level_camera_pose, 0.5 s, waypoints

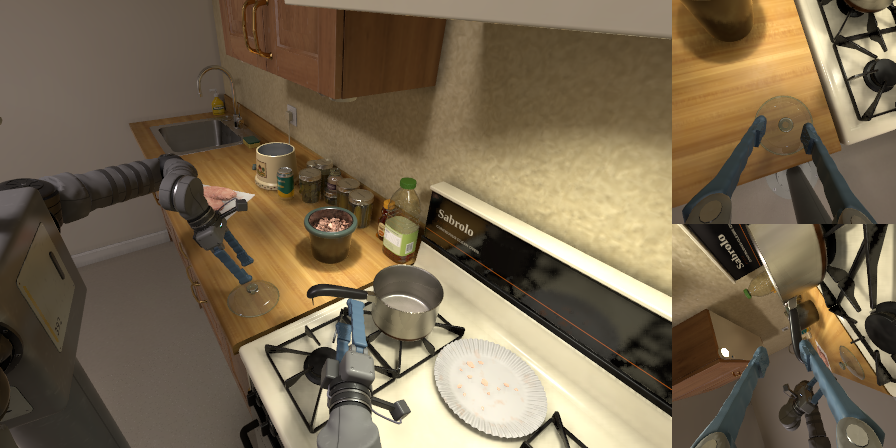R 38 529 472, 3 7 100, -30 95 -6, 50. L -222 604 702, 44 90 5, 14 -1 -99, 55. Camera 704, 1 55 84, 100 -2 0
R510632368503507600470595494050 L444651425544590505514499401055

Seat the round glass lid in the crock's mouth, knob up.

L443653424544590504511500401055
